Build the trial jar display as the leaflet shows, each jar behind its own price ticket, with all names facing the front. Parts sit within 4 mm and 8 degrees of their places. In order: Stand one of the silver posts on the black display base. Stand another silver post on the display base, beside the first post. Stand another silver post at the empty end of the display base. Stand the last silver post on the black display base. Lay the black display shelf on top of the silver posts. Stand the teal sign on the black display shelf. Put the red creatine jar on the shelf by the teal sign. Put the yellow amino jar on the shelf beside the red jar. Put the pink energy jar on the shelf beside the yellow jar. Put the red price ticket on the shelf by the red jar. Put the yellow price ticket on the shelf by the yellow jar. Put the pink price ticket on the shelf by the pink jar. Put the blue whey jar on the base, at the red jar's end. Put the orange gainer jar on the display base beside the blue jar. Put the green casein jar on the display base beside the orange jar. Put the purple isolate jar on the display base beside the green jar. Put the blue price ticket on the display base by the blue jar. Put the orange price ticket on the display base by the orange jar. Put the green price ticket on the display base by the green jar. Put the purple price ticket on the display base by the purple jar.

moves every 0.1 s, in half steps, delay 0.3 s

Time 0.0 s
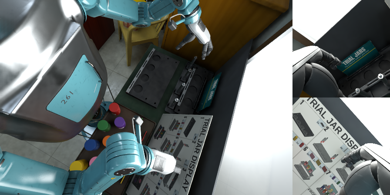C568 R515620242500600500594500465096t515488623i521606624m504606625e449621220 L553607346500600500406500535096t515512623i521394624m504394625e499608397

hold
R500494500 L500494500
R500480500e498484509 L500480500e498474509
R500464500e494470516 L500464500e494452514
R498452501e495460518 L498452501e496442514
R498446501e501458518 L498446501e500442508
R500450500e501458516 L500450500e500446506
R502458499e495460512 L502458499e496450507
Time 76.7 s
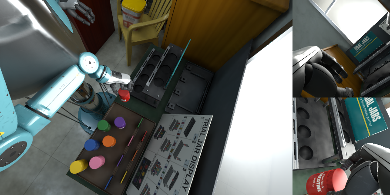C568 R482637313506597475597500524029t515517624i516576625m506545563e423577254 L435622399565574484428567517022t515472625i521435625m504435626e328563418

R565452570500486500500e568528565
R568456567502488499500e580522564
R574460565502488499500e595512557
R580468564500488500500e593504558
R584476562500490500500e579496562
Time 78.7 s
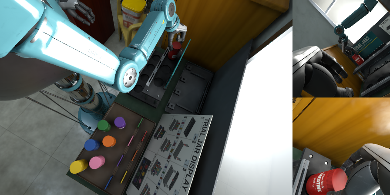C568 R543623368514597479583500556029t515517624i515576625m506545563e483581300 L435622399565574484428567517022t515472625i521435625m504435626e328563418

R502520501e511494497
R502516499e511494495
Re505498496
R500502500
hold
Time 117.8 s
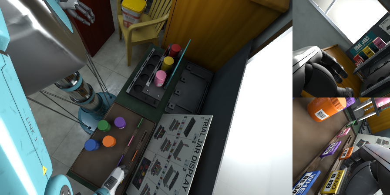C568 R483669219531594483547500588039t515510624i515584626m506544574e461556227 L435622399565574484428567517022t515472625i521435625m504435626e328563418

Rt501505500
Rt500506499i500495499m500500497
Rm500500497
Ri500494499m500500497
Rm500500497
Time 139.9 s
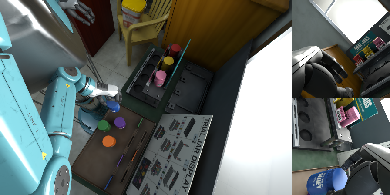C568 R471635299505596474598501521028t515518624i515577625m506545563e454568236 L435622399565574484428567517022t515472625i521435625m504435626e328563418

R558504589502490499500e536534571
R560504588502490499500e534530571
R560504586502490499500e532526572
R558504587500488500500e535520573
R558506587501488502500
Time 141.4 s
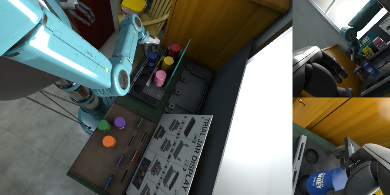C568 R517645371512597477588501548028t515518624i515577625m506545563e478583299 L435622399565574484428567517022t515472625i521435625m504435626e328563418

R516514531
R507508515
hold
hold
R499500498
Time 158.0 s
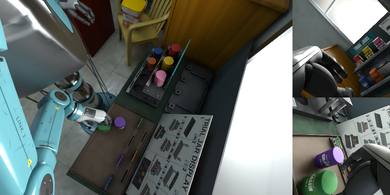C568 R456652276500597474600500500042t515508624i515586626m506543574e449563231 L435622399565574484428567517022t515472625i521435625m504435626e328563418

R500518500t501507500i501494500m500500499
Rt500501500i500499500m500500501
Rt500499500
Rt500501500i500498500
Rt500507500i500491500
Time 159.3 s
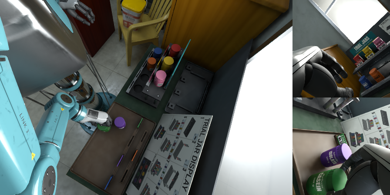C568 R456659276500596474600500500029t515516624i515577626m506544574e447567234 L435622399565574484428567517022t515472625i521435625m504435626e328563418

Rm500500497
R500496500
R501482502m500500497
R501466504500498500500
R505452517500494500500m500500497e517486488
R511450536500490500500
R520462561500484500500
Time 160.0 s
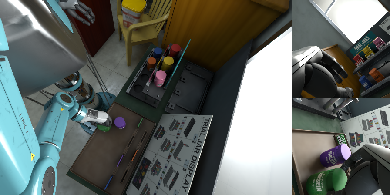C568 R456658276500596474600500500028t515517624i515577625m506544567e448566233 L435622399565574484428567517022t515472625i521435625m504435626e328563418

R527478582500480500500i501488498m500501498
R533490595500482500500
R538496597500484500500
R544498595500484500500e521544554
R547500592500484500500e528540556
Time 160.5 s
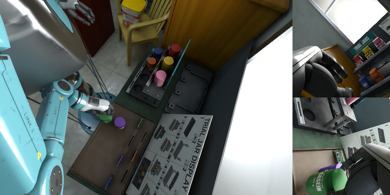C568 R460647288503597474599500511028t515517624i515577625m506544564e451567235 L435622399565574484428567517022t515472625i521435625m504435626e328563418

R554500588502484499500
R557498585502484499500
R560498582500482500500
R562498581500482500500
R567498578502484499500e546514555
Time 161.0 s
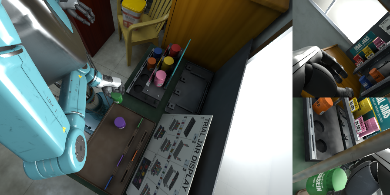C568 R472647314507596474597500526028t515517624i515577625m506545563e455579250 L435622399565574484428567517022t515472625i521435625m504435626e328563418

R573498574502484499500
R574500572502484499500
R575500567501484502500
R568506559501484502500
R557514550502484499500
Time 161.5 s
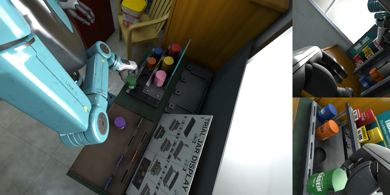C568 R490647335511596476591500541028t515517624i515577625m506545563e466584265 L435622399565574484428567517022t515472625i521435625m504435626e328563418

R536520531502490499500
R517522516502494499500
R504514505
R500504500
hold
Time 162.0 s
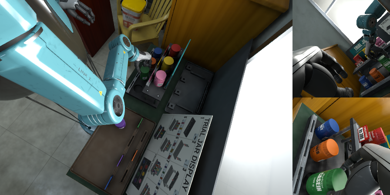C568 R506650349513596477585501552028t515517624i515577625m506545563e474584276 L435622399565574484428567517022t515472625i521435625m504435626e328563418

hold
R502506499498500501500
R502514501
R502516501e505500509
R500516500
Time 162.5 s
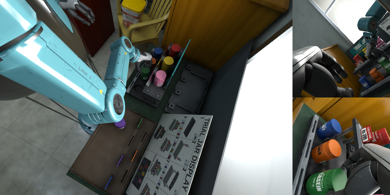C568 R507652350514597478585500553028t515517624i515577625m506545563e474584277 L435622399565574484428567517022t515472625i521435625m504435626e328563418

R500516500
R498514501
R500508500
hold
Rt502513498
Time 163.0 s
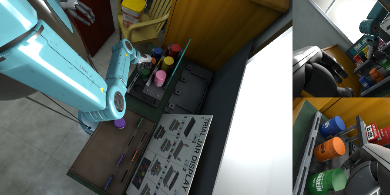C568 R507656350514596477585501553028t515517624i515577625m506545563e474585278 L435622399565574484428567517022t515472625i521435625m504435626e328563418

hold
Rt502509499i501491499
Rt500503500i500497500
Rt499500500i500501500
Rt499499500i500501500
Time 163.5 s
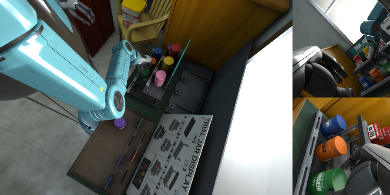C568 R507657350514596477585501553028t516517624i515577625m506545563e474585279 L435622399565574484428567517022t515472625i521435625m504435626e328563418

Rt499498500i500502500
Rt500497500i500502500
Rt500496500i500504500
Ri500503500m500500501
Rm500499505
Rm500498507
R500498500t500498500i500502500m500498508
R499482498t500496500i500504500m500500506
R496462495m500501505
R490452482
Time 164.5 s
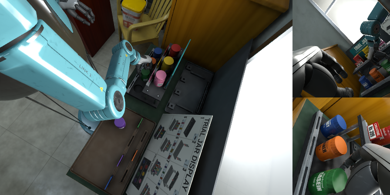C568 R507657350514596477585501553036t515512624i515582625m506543567e474585279 L435622399565574484428567517022t515472625i521435625m504435626e328563418

R485452463500498500500
R472466435500496500500
R461486414500494500500e497472413
R455502401500494500500e493466408
R453510399500496500500e488460412
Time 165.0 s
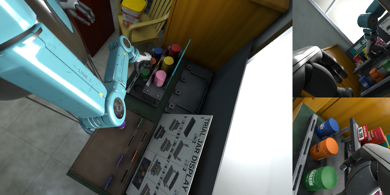C568 R505648346514596478584500554042t515508624i515586625m506544574e475583272 L435622399565574484428567517022t515472625i521435625m504435626e328563418

R453512399500496500500e488456418
R453512399498496501500e489452424
R453512399498496501500e490450432
R455510401500496500500e492446438
R455510401500496500500e491446444
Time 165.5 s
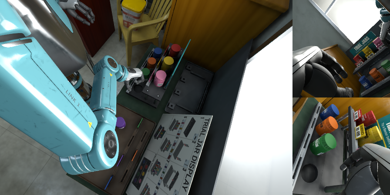C568 R494647321515597479581500558042t515508624i515586625m506544574e472573248 L435622399565574484428567517022t515472625i521435625m504435626e328563418

R453512401500496500500e494448452
R458512408500496500500
R463510419
R474506441500498500500
R482504462
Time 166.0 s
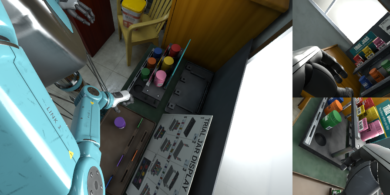C568 R481650294516597479579500561042t515508624i515586625m506544574e470559232 L435622399565574484428567517022t515472625i521435625m504435626e328563418

R490502480
hold
hold
hold
R502518499t500502500i500499500
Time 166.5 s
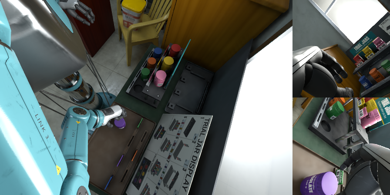C568 R475651280516597480578500563042t515508624i515586625m506544574e469553227 L435622399565574484428567517022t515472625i521435625m504435626e328563418

R504532499t500506500i500495500m500500499
R504536499t500502500i500498500m500500501
R502530501t500503500i500497500m500499500
R501518502t500499500i500501500m500500501
Ri500500499
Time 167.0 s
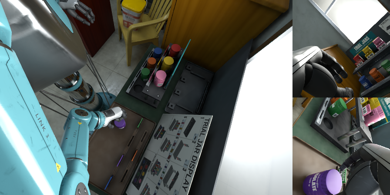C568 R475656280516597480578500563038t515511624i515583625m506544574e468555228 L435622399565574484428567517022t515472625i521435625m504435626e328563418

Ri500501500
Rt500502500i500497500
Rt501508500i500492500
Rt501512500i500488500
Rt500511500i500489500
Rt500500499i500498500m500500499
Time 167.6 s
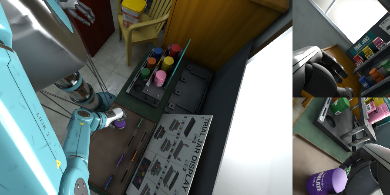C568 R475659280516597480578500563037t515511624i515583625m506544575e467557229 L435622399565574484428567517022t515472625i521435625m504435626e328563418

Rt500504499i501494499m500500497
Rt501509498i502490498
Rt500511499m500500497
Rt501513498i501488498m500500497
Rm500500497
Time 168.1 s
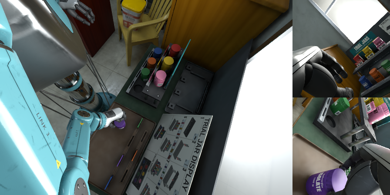C568 R475659280516597480578500563029t515515624i515576625m506544573e467557229 L435622399565574484428567517022t515472625i521435625m504435626e328563418

Rm500500497
Rm500500497
hold
R500498500m500500497
R501484504
R505468509m500500497
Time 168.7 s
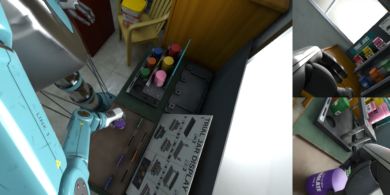C568 R475659280516597480578500563028t515516624i515576625m506544568e466557229 L435622399565574484428567517022t515472625i521435625m504435626e328563418

R514462533500502500500
R525466561500504500500
R536476583500506500500m500501498e513532528
R542484596500506500500e510546541
R543488602500506500500e505554551
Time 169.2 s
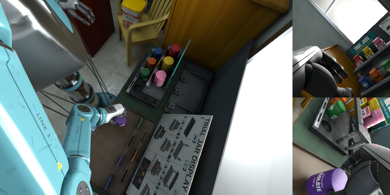C568 R477653285516597480579500562028t515516624i515576625m506544564e468555228 L435622399565574484428567517022t515472625i521435625m504435626e328563418

R544488604
R543488602500504500500
R543490600500506500500
R541496594502506499500
R535504581502504499500
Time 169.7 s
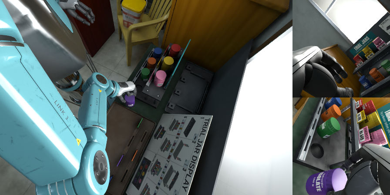C568 R488649311515597479582500558029t515516624i515576625m506545562e470567240 L435622399565574484428567517022t515472625i521435625m504435626e328563418

R523514554500504500500e507526552
R513520528
R505516509
hold
hold
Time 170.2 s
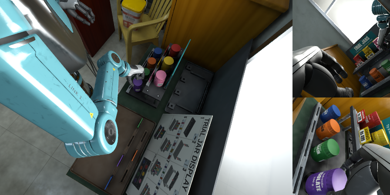C568 R497650331514597478584501554029t516516624i515576625m506545562e471579257 L435622399565574484428567517022t515472625i521435625m504435626e328563418

hold
R500506500
R502514499
R502516499
R501514502
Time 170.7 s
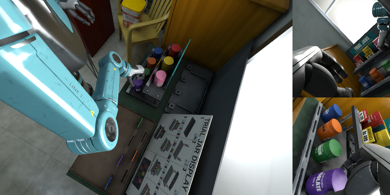C568 R497652331514597478584500554029t516516624i515576625m506545562e471580259 L435622399565574484428567517022t515472625i521435625m504435626e328563418

R501514502
R500514500
hold
hold
hold
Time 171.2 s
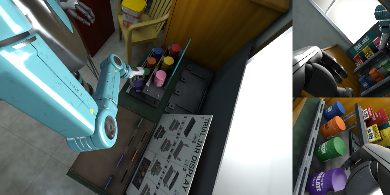C568 R498656331514597478584500554029t516516624i515576625m506545562e471581260 L435622399565574484428567517022t515472625i521435625m504435626e328563418

R500500500t500509499i501491499
Rt500503500i500497500
Rt500499500i500501500
Rt500499500i500501500
Rt500498500i500502500
Rt500498500i500502500
Rt500496500i500504500
Rt500497500m500500502
Rm500499506
Rm500498507
R500498500t500498500i500502500m500499508
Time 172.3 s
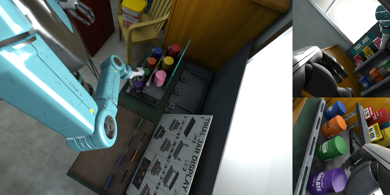C568 R498657331514597478584500554035t515512624i515580625m506545562e470581261 L435622399565574484428567517022t515472625i521435625m504435626e328563418

R500482500499498498500t500496500i500505500m500500506
R499462496
R490452482500496500500m500500502
R480452462500492500500m500500501
R466468435498488499500m500500501
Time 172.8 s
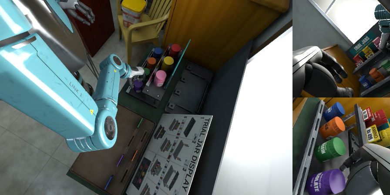C568 R498654331515596478584500555040t515509624i515584625m506543572e470581260 L435622399565574484428567517022t515472625i521435625m504435626e328563418

R455488415498486499500e503450426
R450504404499486498500e503442426
R451510400499488498500
R453514399498488499500
R455514399498488499500
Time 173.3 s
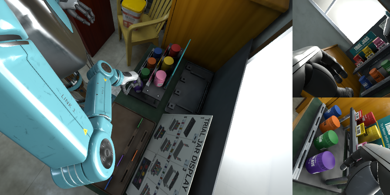C568 R490646316517596479578500562043t515507624i515586625m506543574e472572246 L435622399565574484428567517022t515472625i521435625m504435626e328563418

R458512396498488499500
R462512395498488499500
R466514395498488499500
R468514395499488498500
R472512394499488498500e510464484
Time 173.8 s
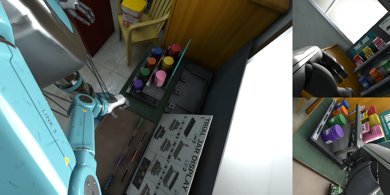C568 R478649288521596480570499571043t515507624i515586625m506543574e471556230 L435622399565574484428567517022t515472625i521435625m504435626e328563418

R475512390498488499500
R481512391498488499500
R481512391498488499500
R486512391498488499500
R490512390498488499500
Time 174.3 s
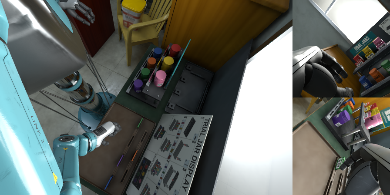C568 R470652260525595481562499579043t515507624i515586625m506543574e472545224 L435622399565574484428567517022t515472625i521435625m504435626e328563418

R492512390498490499500
R490512390498490499500
R491518400498488499500
R493524416498488499500
R496528445498492499500
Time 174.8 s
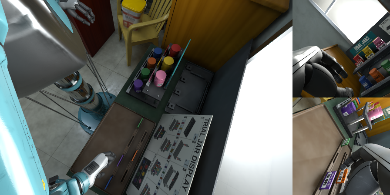C568 R467656230528594483553499585043t515507624i515586625m506543574e469544222 L435622399565574484428567517022t515472625i521435625m504435626e328563418

R498528471
R501518489
hold
hold
R500500500500500500500
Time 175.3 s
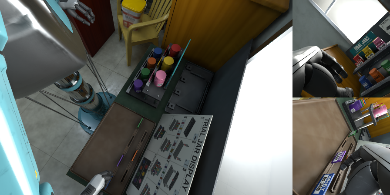C568 R466662214530594485546500589043t515507624i515586625m506543574e460553225 L435622399565574484428567517022t515472625i521435625m504435626e328563418

hold
hold
R501514498
R501528498
R501532498
R499528498
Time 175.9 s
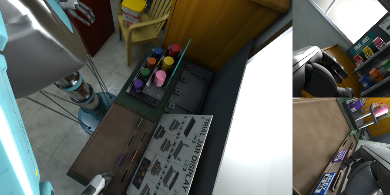C568 R466662214530594484546500589043t515507624i515586625m506543574e459553225 L435622399565574484428567517022t515472625i521435625m504435626e328563418

R500516500
hold
hold
Rt500503500i500497500
Rt500508500i500491500
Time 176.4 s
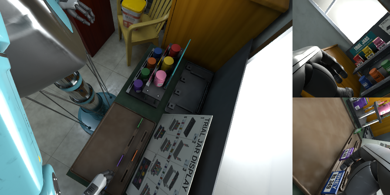C568 R466669214530594485546500589043t515507624i515586625m506543574e454561230 L435622399565574484428567517022t515472625i521435625m504435626e328563418

Rt500502500i500496500
Rt500505500i500496500m500500499
Rt500501500i500498500m500500501
Rt500503500i500495500
Rt500499500i500499500m500500501
Rt500504500i500496500m500500499
Rt500505500i501496500m500500497
Rt500506500i501495500
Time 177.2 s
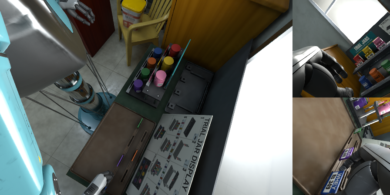C568 R466669214530594484546500589034t515512624i515579625m506543575e454561230 L435622399565574484428567517022t515472625i521435625m504435626e328563418

Rt500506499i500494499m500500497
R500498500i500494499m500500497
R500484500m500500497
R499468504t500506500m500500497
R501462525
R503466551m500500497
R503476580
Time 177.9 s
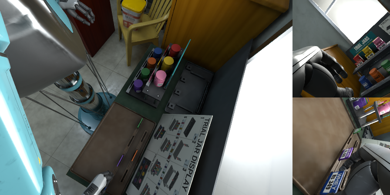C568 R466667214530594484546500589033t515513624i515578625m506543570e456559228 L435622399565574484428567517022t515472625i521435625m504435626e328563418

R503486599
R501490608
R502492610
R503494612
R504494610
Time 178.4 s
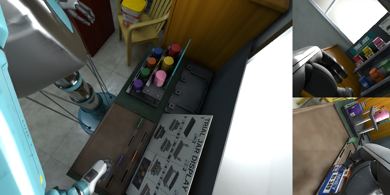C568 R467660229530594484546500589033t515513624i515578625m506543566e466548223 L435622399565574484428567517022t515472625i521435625m504435626e328563418

R504492610
R504492610
R504494610
R504494610
R506492609
